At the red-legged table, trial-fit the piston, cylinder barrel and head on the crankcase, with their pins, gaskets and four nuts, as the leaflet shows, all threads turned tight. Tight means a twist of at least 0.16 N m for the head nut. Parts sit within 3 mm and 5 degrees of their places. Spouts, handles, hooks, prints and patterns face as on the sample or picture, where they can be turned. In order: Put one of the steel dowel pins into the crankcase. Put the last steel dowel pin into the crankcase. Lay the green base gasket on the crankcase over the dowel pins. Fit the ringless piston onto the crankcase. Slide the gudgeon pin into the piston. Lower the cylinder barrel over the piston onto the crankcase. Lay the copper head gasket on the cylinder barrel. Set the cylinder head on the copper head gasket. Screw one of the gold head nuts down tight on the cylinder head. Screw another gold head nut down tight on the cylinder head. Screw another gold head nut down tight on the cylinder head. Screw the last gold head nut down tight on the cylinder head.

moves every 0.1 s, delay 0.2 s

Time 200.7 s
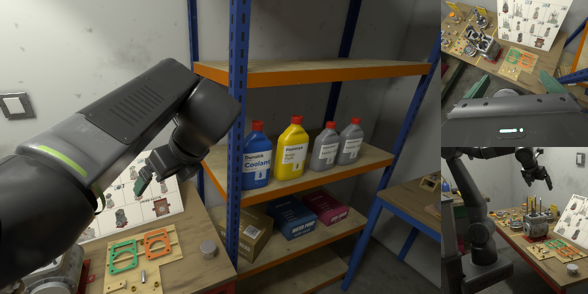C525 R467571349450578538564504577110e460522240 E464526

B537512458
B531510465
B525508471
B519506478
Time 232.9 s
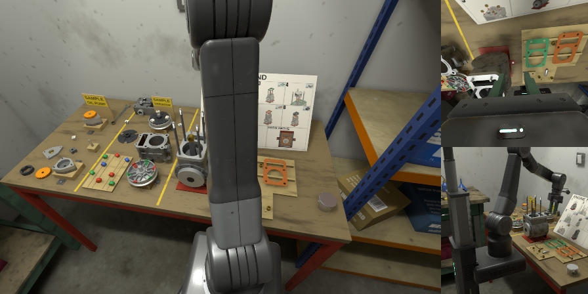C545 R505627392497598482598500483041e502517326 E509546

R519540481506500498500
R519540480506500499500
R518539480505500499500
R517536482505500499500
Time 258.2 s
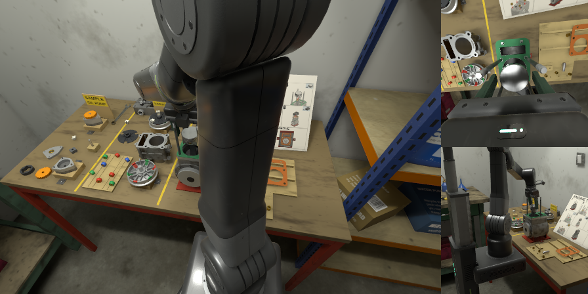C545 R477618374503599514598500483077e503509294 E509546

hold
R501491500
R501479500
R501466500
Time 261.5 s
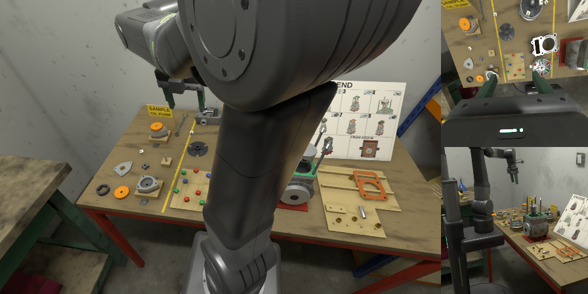C545 R477591374503599514598500483077e513509283 E509546

B501523499
B500514499
hold
hold
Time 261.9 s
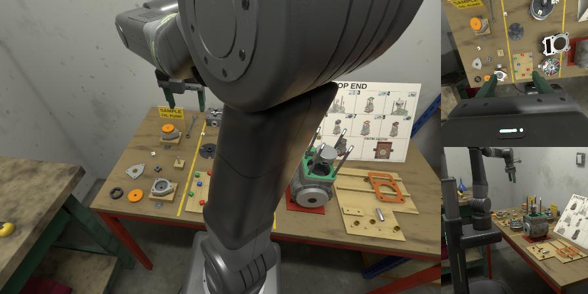C545 R477591374503599514598500483077e510509283 E509546

hold
hold
hold
hold
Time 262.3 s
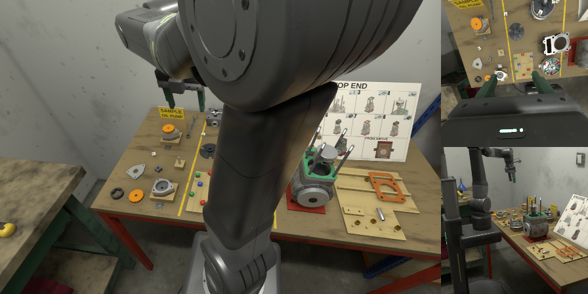C545 R477591374503599514598500483077e509509284 E509546

hold
R509502494501509500460
R519505489501520500460
R527506484501527499460
R530507482502530499500
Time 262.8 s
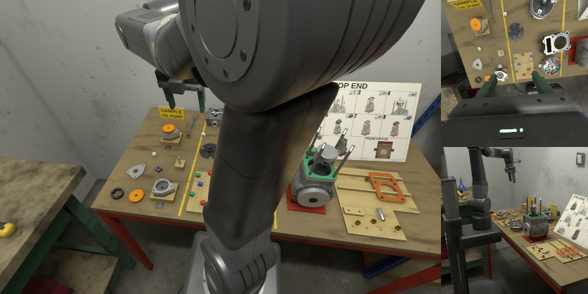C545 R478592373504599514597500478077e510509282 E509546

R531508481502532499500
R531508480501533499460
R531508481501533498500
R531507481501532498500
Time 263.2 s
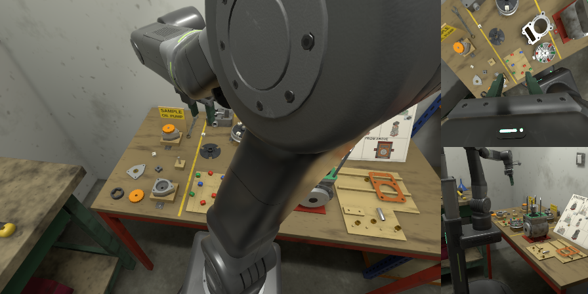C545 R490595366510599513578500438037e514509275 E509546

R530508480501532498500
R530508480500533497500
R530508480500533497500
R530508480500533498500
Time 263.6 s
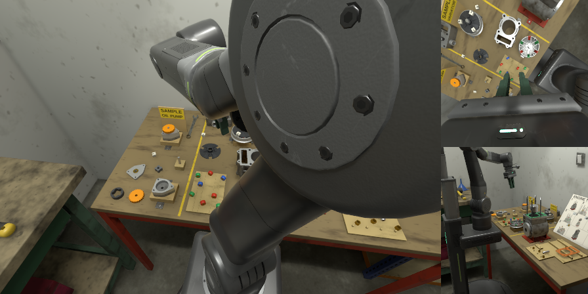C545 R504598357518598508540500408018e517510269 E509546

R530508479500532498500
R530508480500532497500
R529508480499532497500
R529508480499533498500
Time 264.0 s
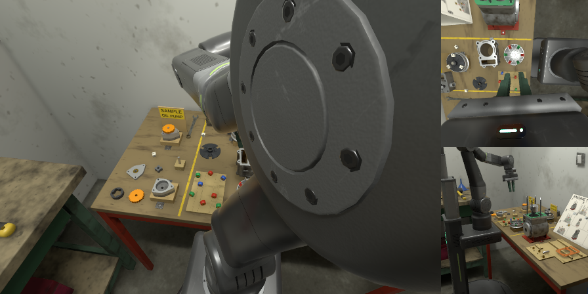C545 R517602348522597498491500400018e516511265 E509546

R529508480499533498500
R528508480498532498500
R527508480498532498500
R528508480498532498500
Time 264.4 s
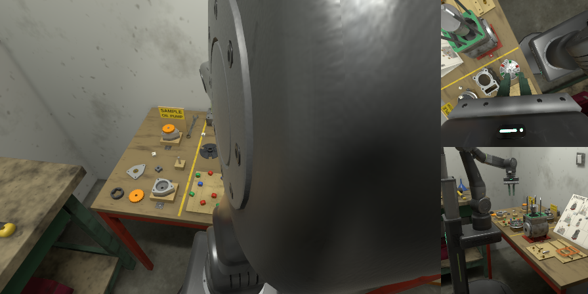C545 R529606339521597486444500417018e511511264 E509546

R528508480498532498500
R527508480498532499500
R527507481498532499500
R527507481498532499500
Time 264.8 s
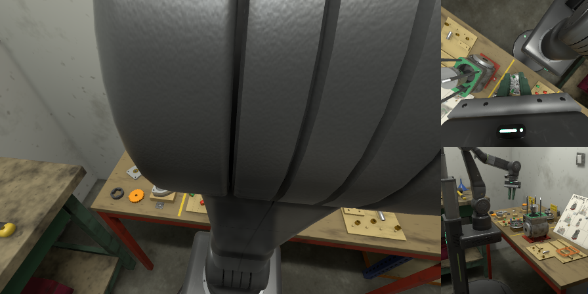C545 R542609330513596474412500453018e506510268 E509546

R527509483498532499500
R527510485498532499500
R527510488497532500500
R527511490497532501500
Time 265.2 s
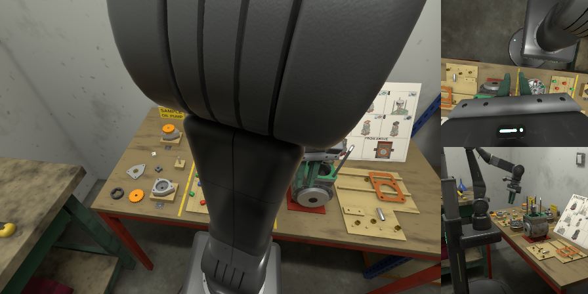C545 R553613321499595469400499501018e505509278 E509546

R527513493498533500500
R526514495498532500500
R526515497498532501500
R527516501499532501500
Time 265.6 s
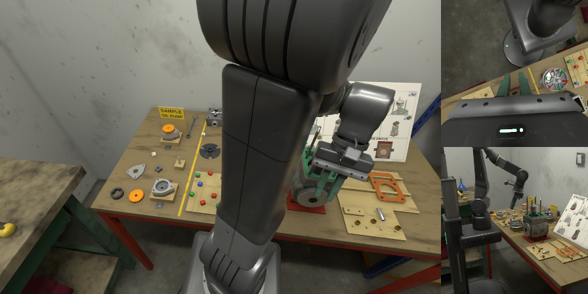C545 R563617317484594469410499543018e514509291 E509546

R527518504499532501500
R526519506499532501500
R527519507499532501500
R527518507499532501500
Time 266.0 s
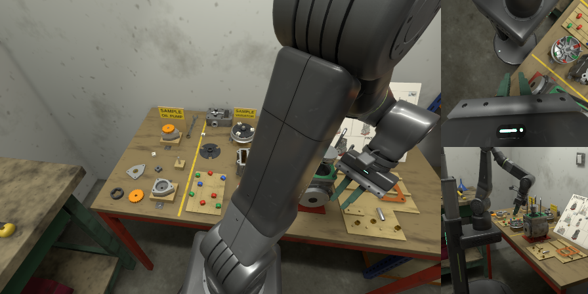C545 R576625317468593480446499584018e529512300 E509546

R527518507499532502500
R528519507500532502500
R528519508501533501500
R528519508501533501500
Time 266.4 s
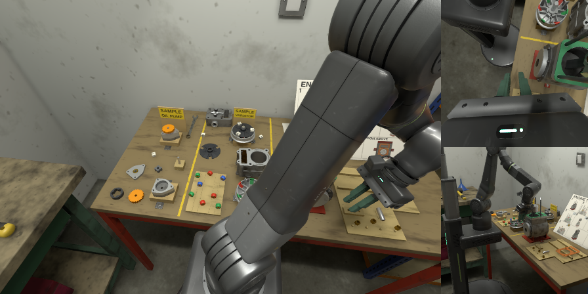C545 R587632319460592494486500599018e546518304 E509546

R529518508501532501500
R530518508501532501500
R529518507501532501500
R530519507501532501500
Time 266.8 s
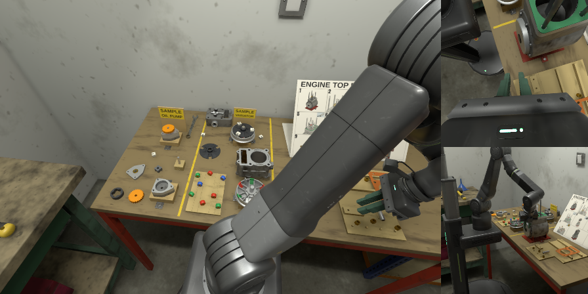C545 R602642323461590518541500591018e559524304 E509546

R531519507502533501500
R531519507502533501500
R532518506502532501500
R532518506502532500500
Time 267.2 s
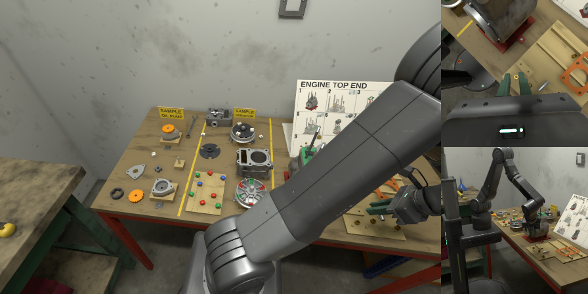C545 R615651326472589536579500561018e569529302 E509546

R532518506502533500500
R531517505502531500500
R525514503501525499500
R516510502501518499500
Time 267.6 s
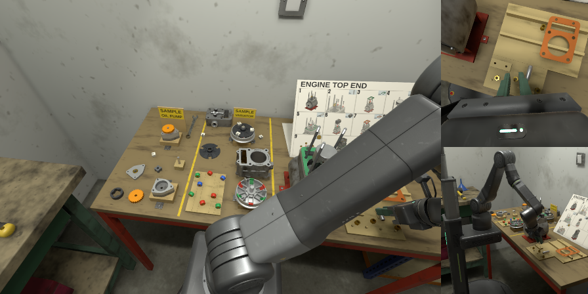C545 R630659329492587548599501516018e576534301 E509546

R507504502501509499500
hold
R499499500
hold
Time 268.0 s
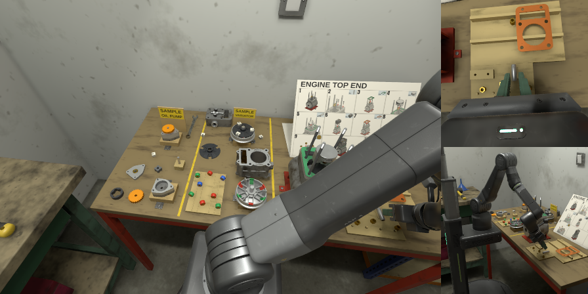C545 R638664330506586550599500488018e579537301 E509546

hold
hold
hold
R498499500
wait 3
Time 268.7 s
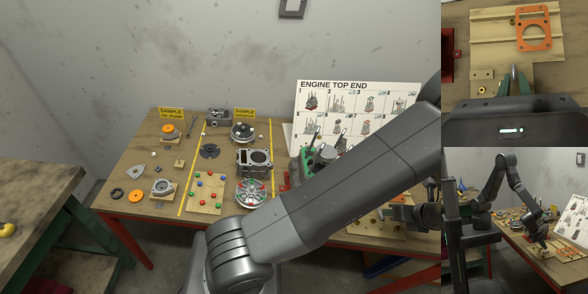C545 R637664330506586550599500488018e579537301 E509546

R500506499500497500500
R500513499499494500500
R501516500499494500500
R500514501500495500500
R499512500
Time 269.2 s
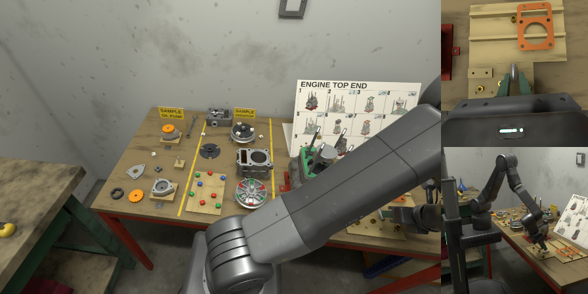C545 R638667330504587550600500493018e581539301 E509546

R499509499500499500500
R500505500
hold
hold
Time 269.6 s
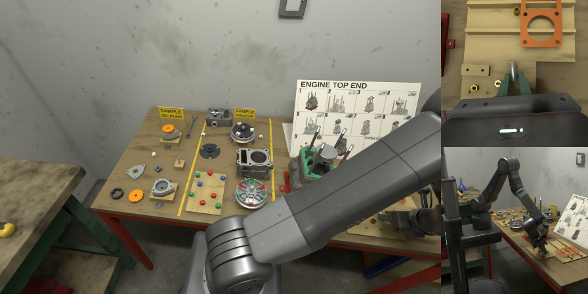C545 R638672330501587550600500497018e585543302 E509546

hold
R499499500500500500482
hold
hold
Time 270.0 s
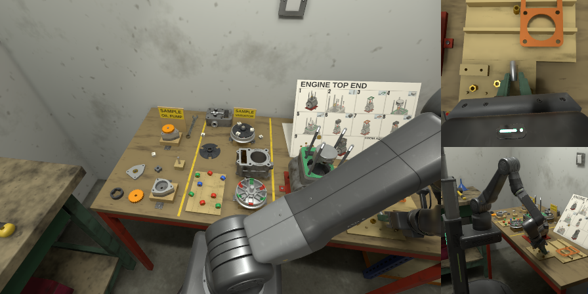C545 R638672330501587550600500498018e585543302 E509546

hold
hold
hold
R499494500
R499484500
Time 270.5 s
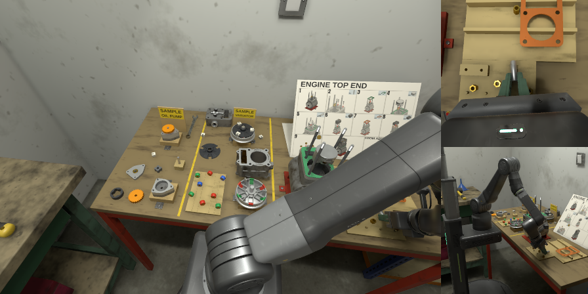C545 R638672330501587550600500498013e585543302 E509546

R495473498
R488462496500501500500
R483454495500502500500
R479451495500502500500
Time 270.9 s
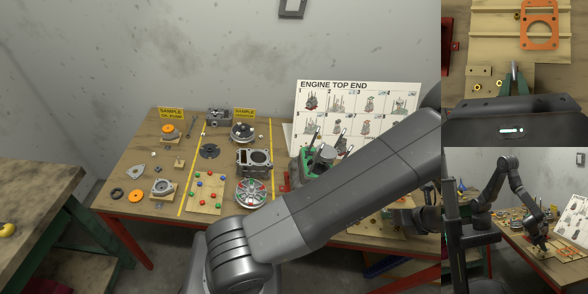C545 R637666330501587550600500498013e581539301 E509546

R478450495500502500500
R478449494500502500500
R478449494500502500500
R478450494500502501500
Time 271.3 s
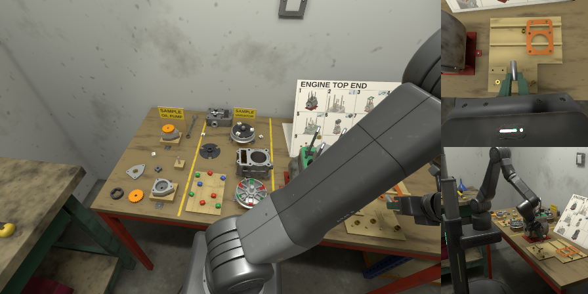C545 R629646328503587550600500494013e564525297 E509546

R478450494500502501500
R478450494
R477450494500501500500
R478450495500502500500
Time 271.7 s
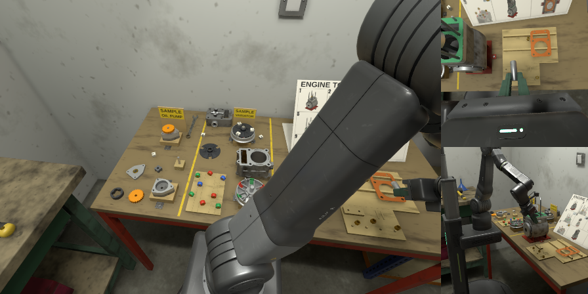C545 R620624325504587549600500491013e543515293 E509546

R479451495500502500500
R480454495500502500500
R483463496
R488474497500501501500
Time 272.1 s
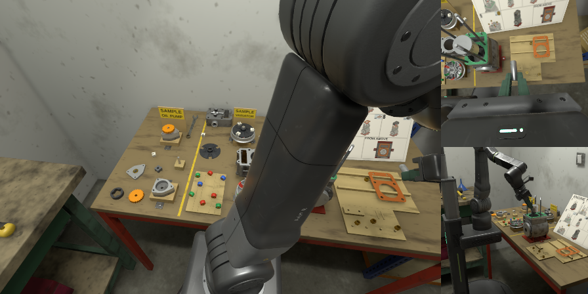C545 R611602322506587549599500488013e523510288 E509546

R494486499
R498495500
hold
hold
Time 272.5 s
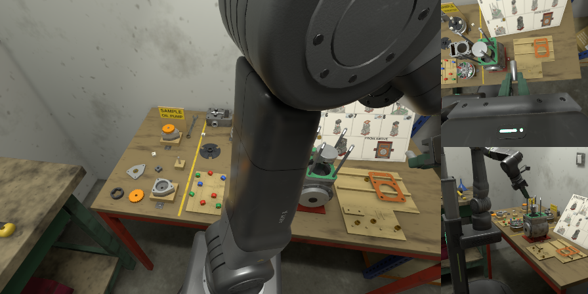C545 R606590321506587549599501486013e514509286 E509546

hold
hold
R492506503
R485513505
R476521508
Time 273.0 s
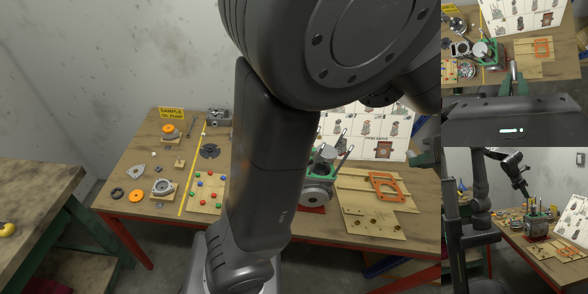C545 R606590321506587549599501487013e514509286 E509546

R469528510
R465532511
R465532512
R465532512
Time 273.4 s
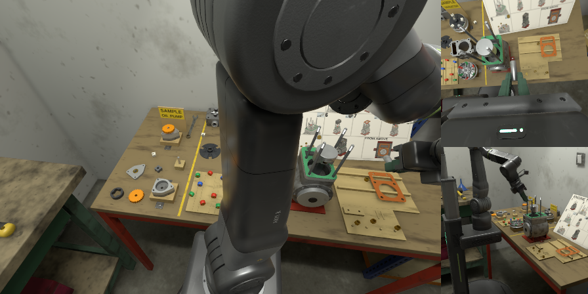C545 R597599324506587549599501486013e508509285 E509546

R466532511
R471528511
R478521511
R487514512
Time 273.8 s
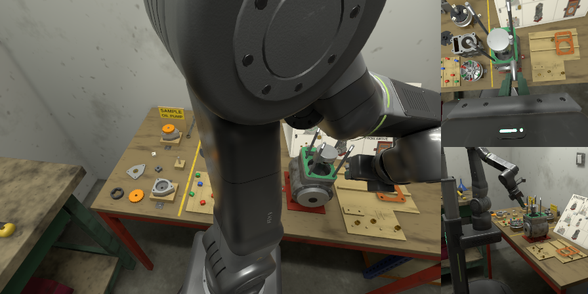C545 R582613329506587549599501486013e503509282 E509546

R495508514
R500504514
R501502511
R500501506
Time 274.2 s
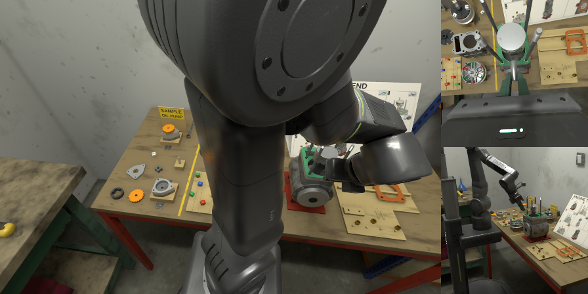C545 R576620334506587549599501486013e504509282 E509546

hold
hold
R500499500
hold
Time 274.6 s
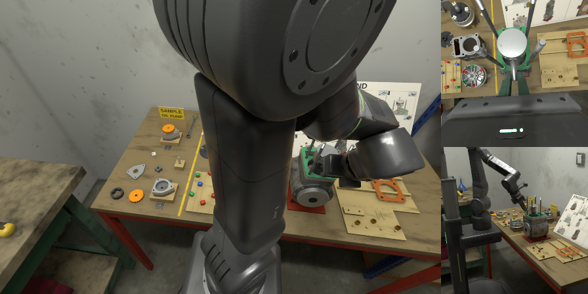C545 R576621337506587549599501486013e506509283 E509546

hold
hold
R500500500
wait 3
R500500504
R501500508
R501500507500500499500
R500500504
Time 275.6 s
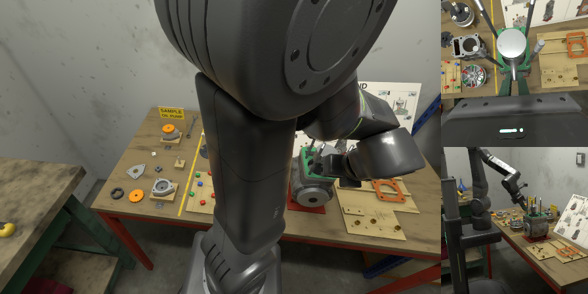C545 R576621338506587549599501486013e506509283 E509546

R500500503
R500500504
hold
hold
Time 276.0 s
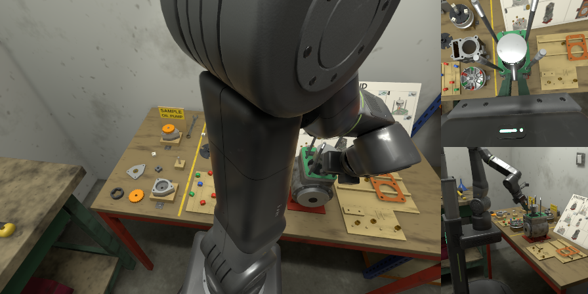C545 R577621340507587549599500486013e507509284 E509546

hold
R500500503
R500500506
R500500506
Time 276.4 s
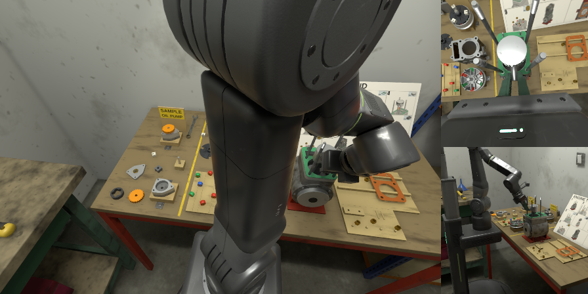C545 R577621341507587549599500486013e508509284 E509546

R500500506
R500500505
R500500503
hold
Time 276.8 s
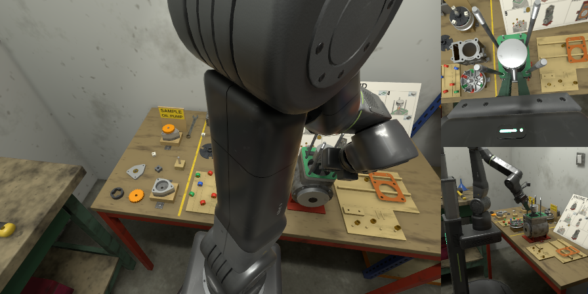C545 R577621343507587549599500486013e508509285 E509546

hold
R500500501500500500510
R500500501500500500505
hold
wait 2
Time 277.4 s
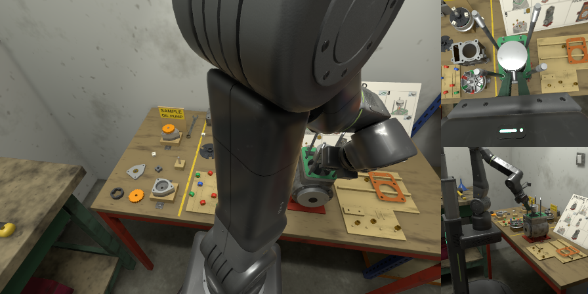C545 R577621344507587549599500487013e509509285 E509546

hold
hold
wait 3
R498500493
R497500486501500500500
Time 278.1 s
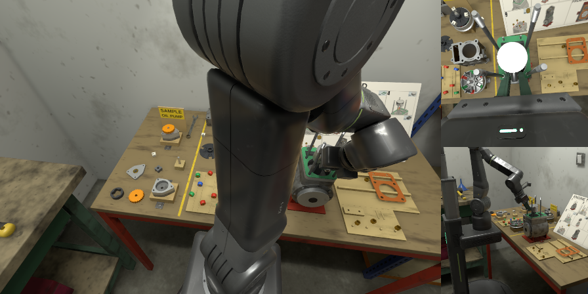C545 R577621344507587549599500486018e509509285 E509546

R497502485508500499500
R498504489515500498500
R499504493517501498500
R500503497515501498500
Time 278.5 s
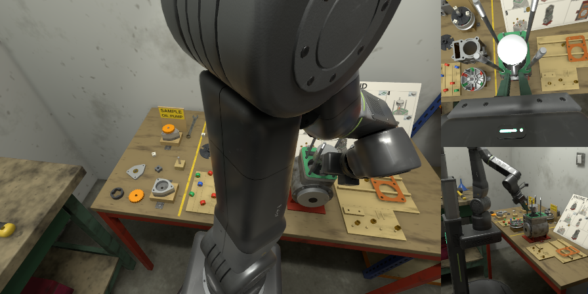C545 R576621339507584554599500487018e507509284 E509546

R500501500509500498500
hold
hold
R499500500500500500482
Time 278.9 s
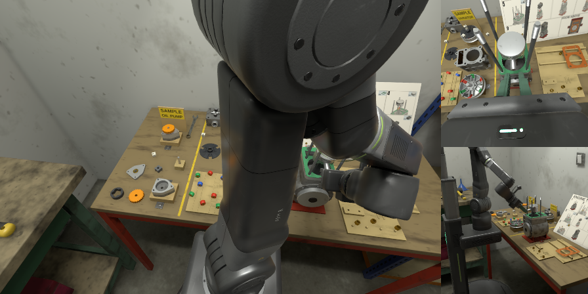C545 R576622337510571570599500485018e510509285 E509546

hold
hold
hold
hold
